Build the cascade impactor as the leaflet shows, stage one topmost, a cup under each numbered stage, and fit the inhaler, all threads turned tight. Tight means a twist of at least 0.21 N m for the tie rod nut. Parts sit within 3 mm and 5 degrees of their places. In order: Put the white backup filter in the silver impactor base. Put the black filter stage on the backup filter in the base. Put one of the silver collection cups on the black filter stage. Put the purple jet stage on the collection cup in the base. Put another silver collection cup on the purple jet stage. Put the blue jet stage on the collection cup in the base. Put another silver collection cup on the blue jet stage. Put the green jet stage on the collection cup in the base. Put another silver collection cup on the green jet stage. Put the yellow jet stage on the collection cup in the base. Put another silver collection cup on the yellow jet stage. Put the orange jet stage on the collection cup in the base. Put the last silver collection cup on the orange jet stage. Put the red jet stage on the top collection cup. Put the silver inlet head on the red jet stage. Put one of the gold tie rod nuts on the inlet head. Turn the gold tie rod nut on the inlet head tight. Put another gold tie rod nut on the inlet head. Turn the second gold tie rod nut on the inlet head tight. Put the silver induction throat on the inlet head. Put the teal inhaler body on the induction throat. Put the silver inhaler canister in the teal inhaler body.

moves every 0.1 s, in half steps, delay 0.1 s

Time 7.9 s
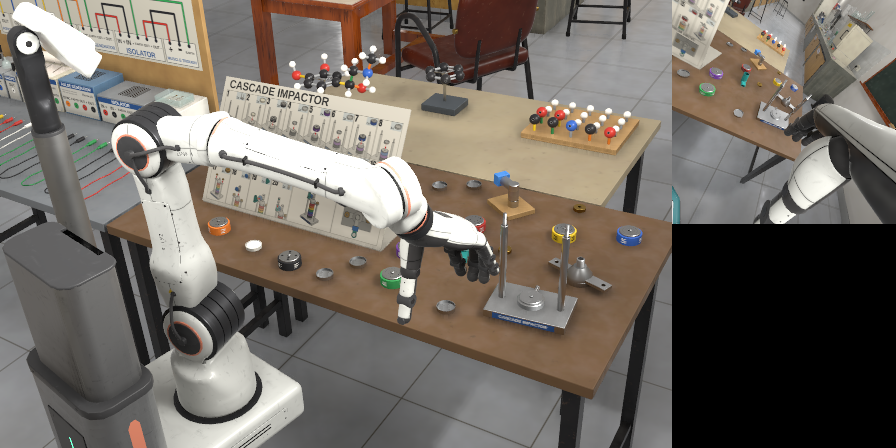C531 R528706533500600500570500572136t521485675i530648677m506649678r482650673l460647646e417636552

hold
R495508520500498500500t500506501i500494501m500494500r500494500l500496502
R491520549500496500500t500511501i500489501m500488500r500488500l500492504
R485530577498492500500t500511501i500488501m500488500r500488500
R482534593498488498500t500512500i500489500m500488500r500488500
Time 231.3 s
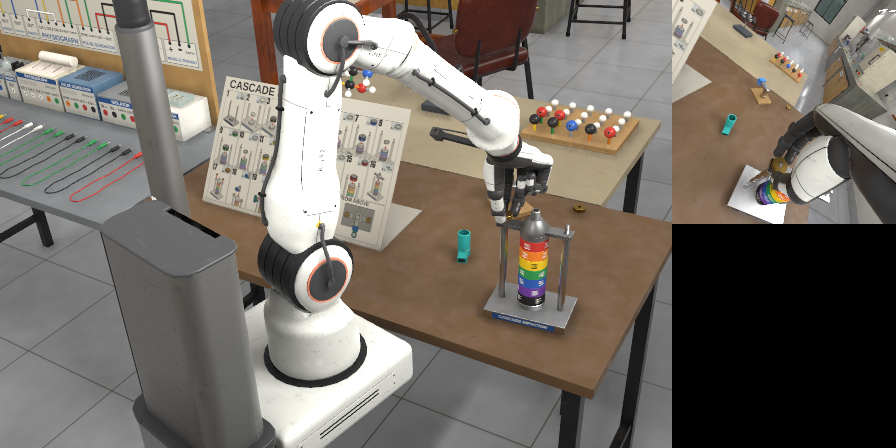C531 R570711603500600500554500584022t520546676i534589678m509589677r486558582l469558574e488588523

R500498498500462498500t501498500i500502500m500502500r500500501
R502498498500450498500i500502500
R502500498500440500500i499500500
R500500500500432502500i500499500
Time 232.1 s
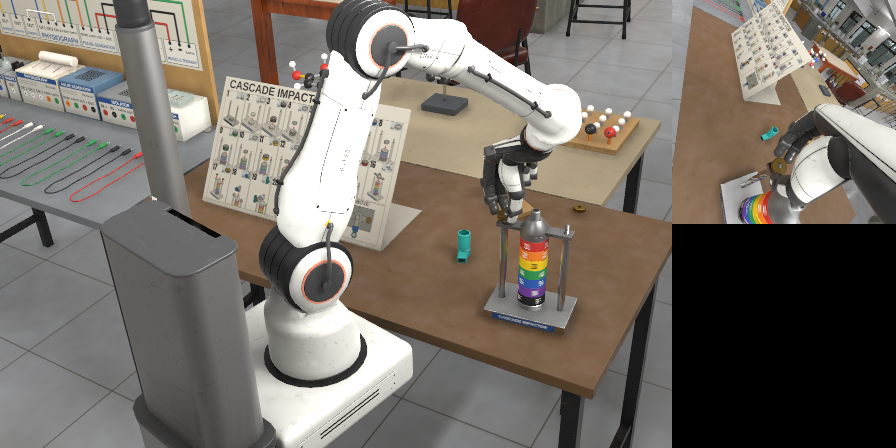C531 R570711604502600501455500589026t521543676i534591678m509591677r486558583l469558575e510595533

R502500498496406504500t500501500i500501500m500499500r500499510
R500500500496418504500t500505499i500499500m500498500r500500506l501499506
R500502500498448504500t501508498i499497499m500498499r500501496l500501497
R498502498498488502500t501510498i499495499m500496499r500500496l501501496
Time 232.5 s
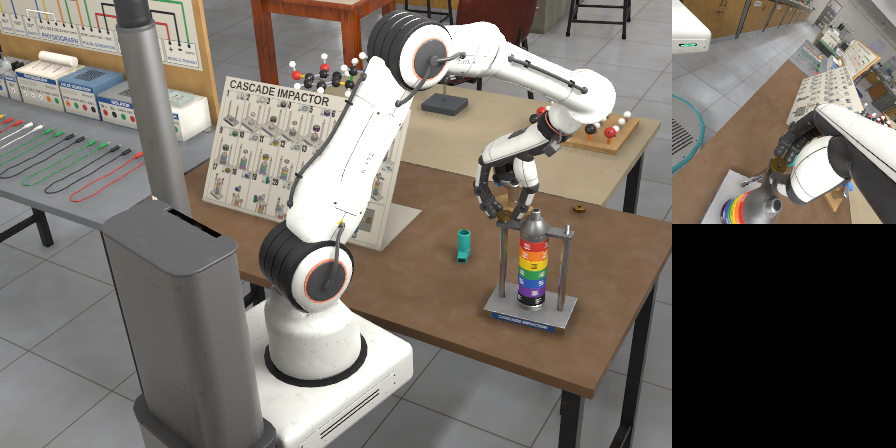C531 R571711604501600501413501550022t522545676i534590678m509588677r486558591l470556582e521604542

R498500498498538502500r500500496l501501496
R498498498498576502500r499500496l501501497
R496498496500592500500t501509498i500495499l500501497
R496500496502596498500m499497499r500501496l500501497
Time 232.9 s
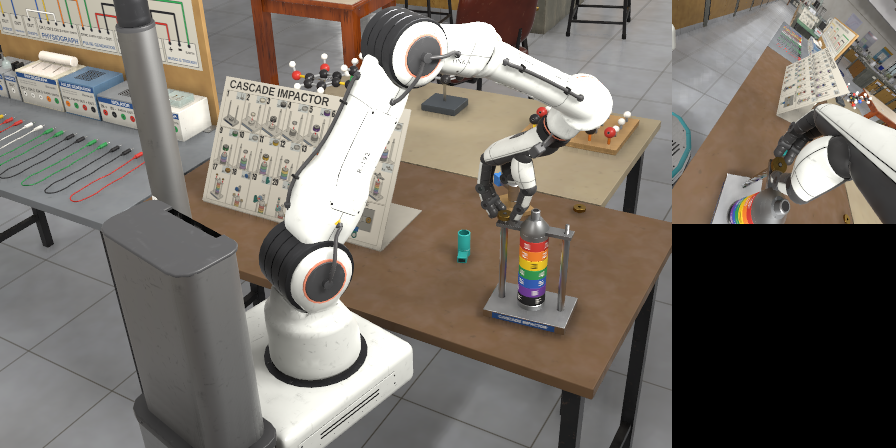C531 R571711604500600499444501583021t521546676i534589678m509587677r486558586l470557578e514598535

R496500496502592498500r500501496l500501497
R496498498502592498500
R496498498502588496500m500497499r500501497l500501497
R496500498502580496500
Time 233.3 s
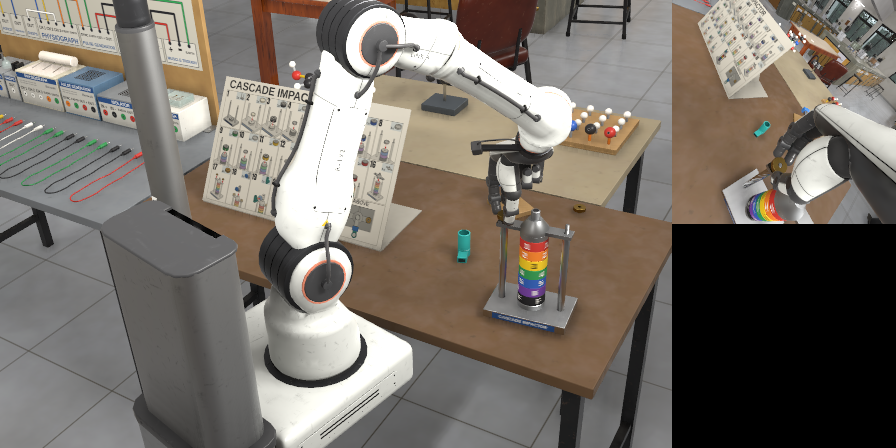C531 R570711603499600499509501600020t520546676i534589678m508587677r486558582l469558574e499590527

R496500498502568496500t503509498r499502498l500501498
R496498500500554498500
R496500500500542498500t502505499i499497500m500499500r500501499
R498500500500528496500t500501500i500499500m500499500r501499501l500500501
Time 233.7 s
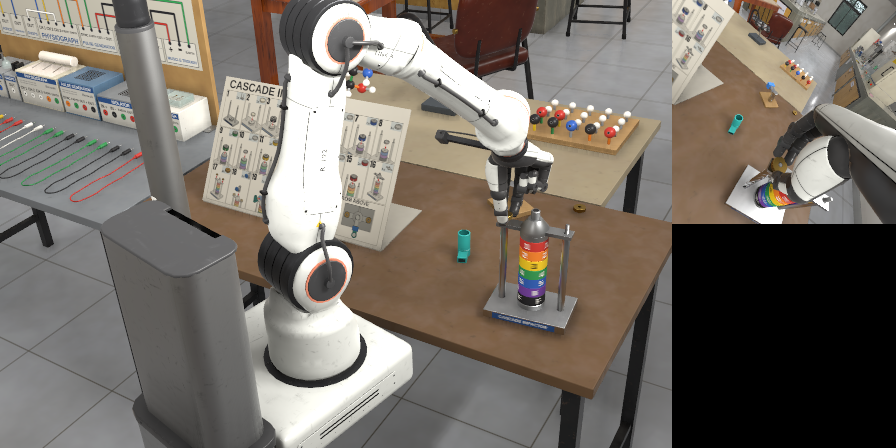C531 R570711603499600500550500587020t520546676i534589678m508587677r486560580l469559572e489588523

R498498500500514498500t500499500i500501500m500501500
Rt500498500i500502500m500502500
Rt500498500m500502500
Rt500498500i500502500m500502500
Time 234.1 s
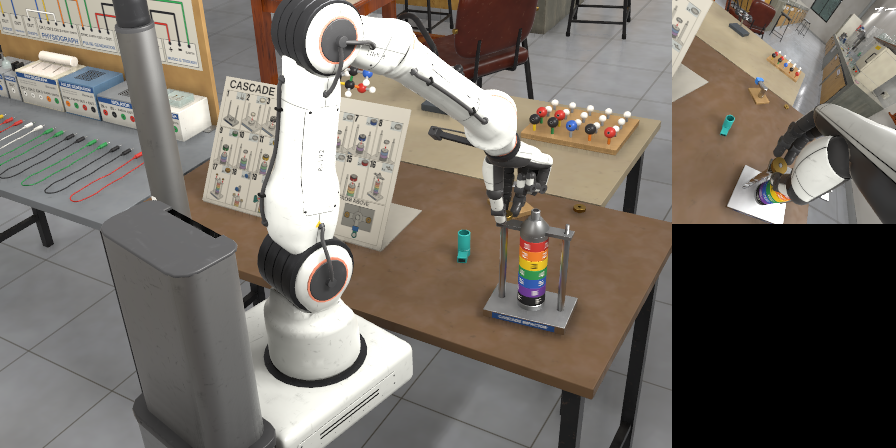C531 R570711604500600501555500583025t520544676i534591678m508589678r487559581l469559573e488588523

Ri500501500
R500500498500492498500t501498500m500502500r500499502l501499501
R500500498498476500500t501498500m500502500r500497504l501497504
R500500498500460500500t501498500i500501500m500502500r499499508l500499503
R502498498502448500500r499499507l501498508
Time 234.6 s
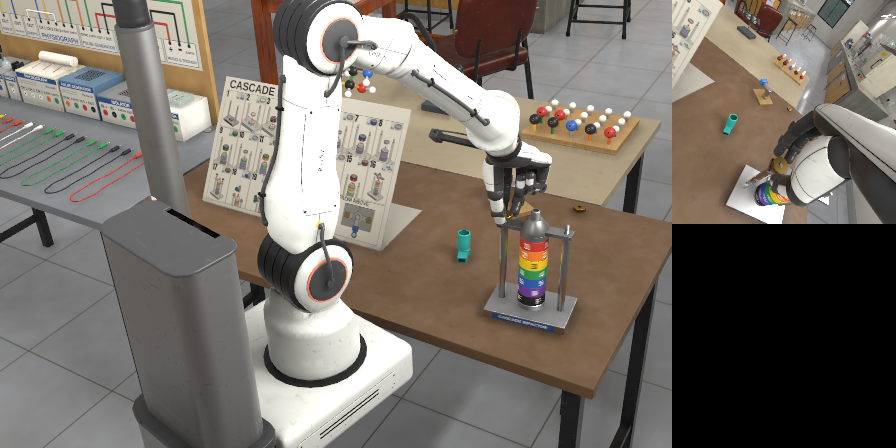C531 R570711603500600499544500590028t520542676i534592678m508591678r487557584l469557576e491588524

R502498498500440500500t501499500r500499505
R502498498500432502500r500500503
R500500500500418502500r500500503l500500503
R502500498500408502500l500500502
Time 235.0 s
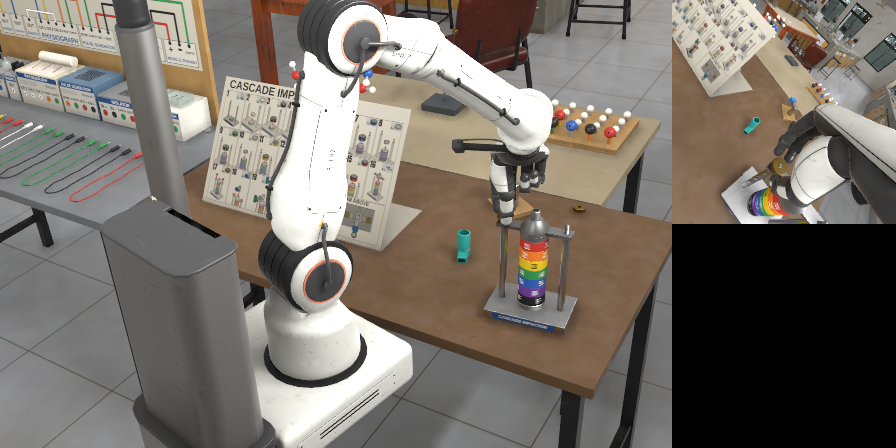C531 R570711603501600500497500600030t521540676i534593678m508592678r486556591l470556583e502591528

R502500498500404504500r500501502
R502500498498406504500t500504500i499495500m500496500
R502502500498404502500
R500502500496416504500m500496500r500500501
